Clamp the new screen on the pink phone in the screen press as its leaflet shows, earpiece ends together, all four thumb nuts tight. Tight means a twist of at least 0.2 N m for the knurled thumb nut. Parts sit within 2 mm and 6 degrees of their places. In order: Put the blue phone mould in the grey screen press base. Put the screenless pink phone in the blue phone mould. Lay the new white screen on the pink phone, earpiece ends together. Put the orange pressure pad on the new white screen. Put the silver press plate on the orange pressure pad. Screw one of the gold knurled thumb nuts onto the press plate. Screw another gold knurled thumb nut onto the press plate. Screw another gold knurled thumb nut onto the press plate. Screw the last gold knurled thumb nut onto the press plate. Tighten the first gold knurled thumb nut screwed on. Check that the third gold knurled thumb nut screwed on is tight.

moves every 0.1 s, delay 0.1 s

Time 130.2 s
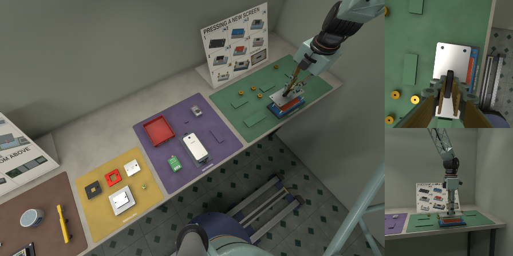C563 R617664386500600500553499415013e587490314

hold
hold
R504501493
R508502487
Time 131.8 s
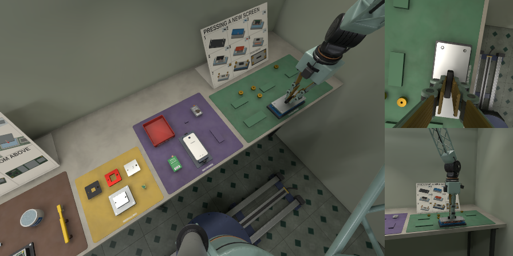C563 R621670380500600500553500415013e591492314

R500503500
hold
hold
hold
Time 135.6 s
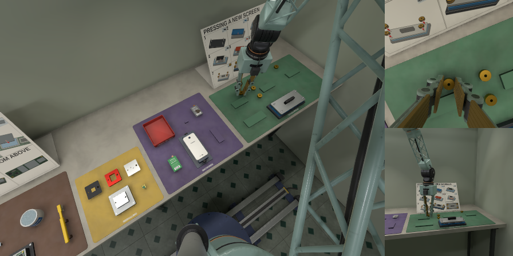C563 R564679399500600500600500504025e556499330

R500499500
R500493500
R500483500500500500490
R501469499
R503460497500503500500
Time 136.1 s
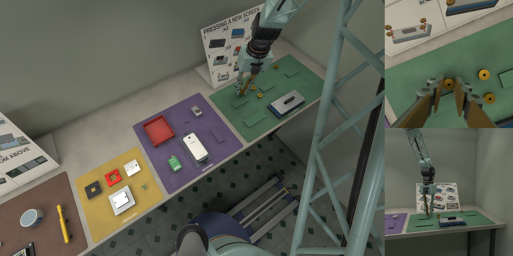C563 R564676399500600500600500504025e556497328

R513461487499511500500
R524470476499519500500
R532484467499525501500
R536494463499528501500
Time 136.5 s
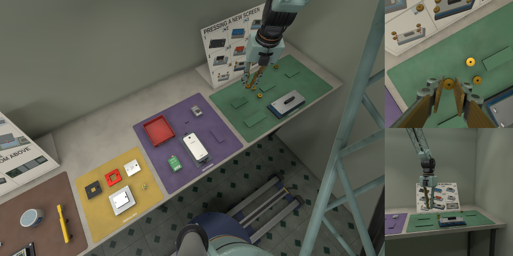C563 R570660393501600501599500488025e558485317

R538500463498529500500
R538500462498530500500
R537500462498530499500
R537501462498529499500
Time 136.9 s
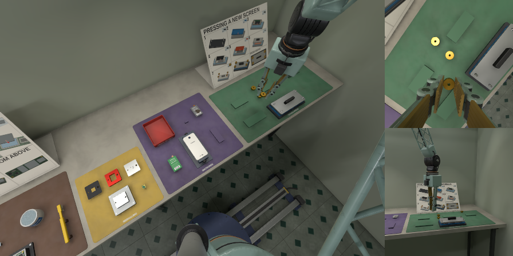C563 R586659377499600501585502447025e569479309

R534505465498527499500
R529511470498523499500
R518516482499514499500
R507517492499506499500
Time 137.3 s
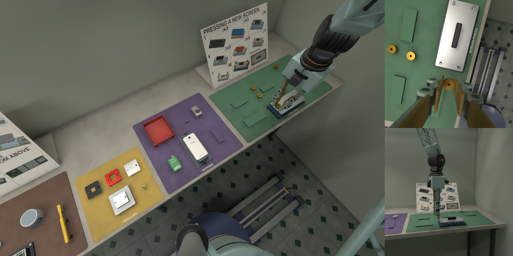C563 R600661362499600501558501418025e579476303

R501511498
R500504500
hold
hold
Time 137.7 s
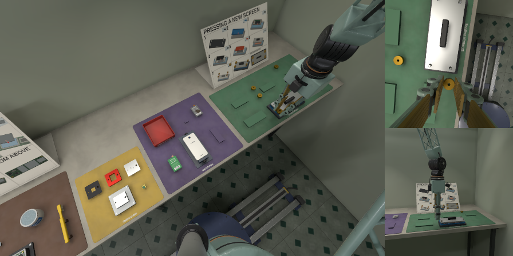C563 R602666360500600500553500415025e581479305

R507501505
R514501509
R516502510
R513502509
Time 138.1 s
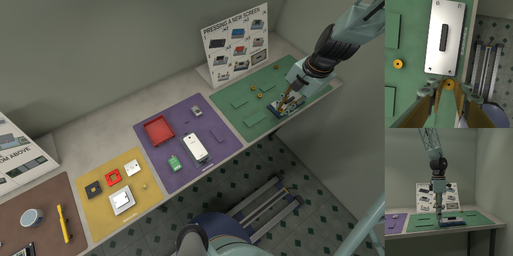C563 R605666362500600500553500415025e583480306

R507503505
R503504501
R500505500
R500506500
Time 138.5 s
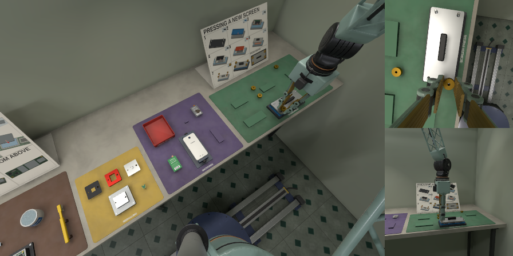C563 R609667364499600500553500415025e585482307

R500506500
R500505500
R500503500
hold
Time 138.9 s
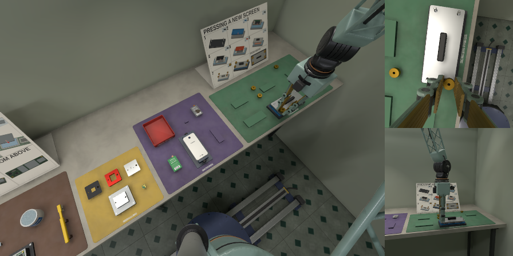C563 R608670364500600500553500415025e586484309

hold
R500502500500500500514
hold
R495501498
R487501495
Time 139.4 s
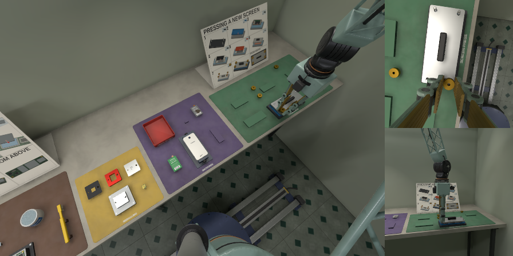C563 R608670364500600500553500415029e586484309

R486500492500500499492
R493499492
R508500500
R527499513500500501500
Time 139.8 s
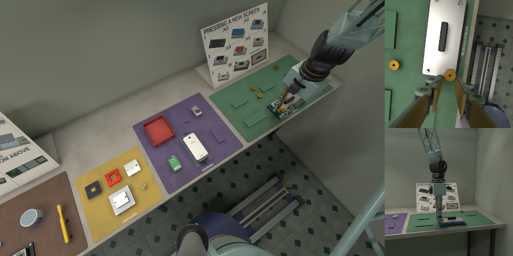C563 R604670361501600500553500415027e583482308

R529500519
R516500514
R493500501
R473500486
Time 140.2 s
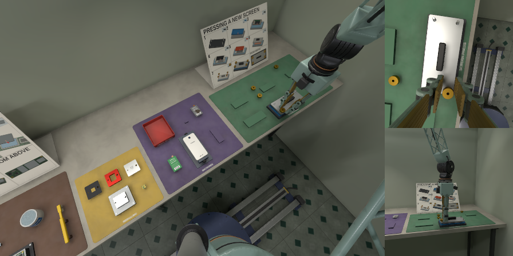C563 R612670367499600499553500415027e588486309

R470500481
R485500487
R507500500
R527500514
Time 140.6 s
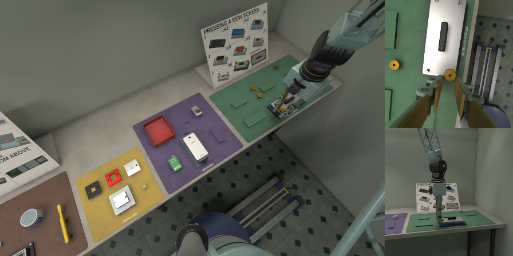C563 R605670361501600501553500415027e583482308

R529500518
R515500513
R493500501
R473500487
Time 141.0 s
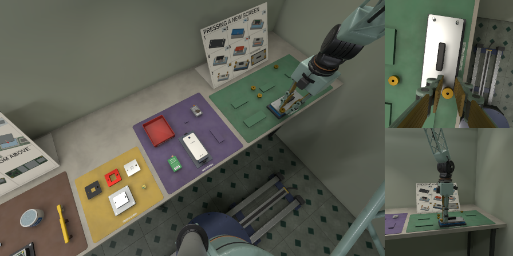C563 R612670367499600500553500415027e588486309

R470500481
R485499487
R507500499
R527500514
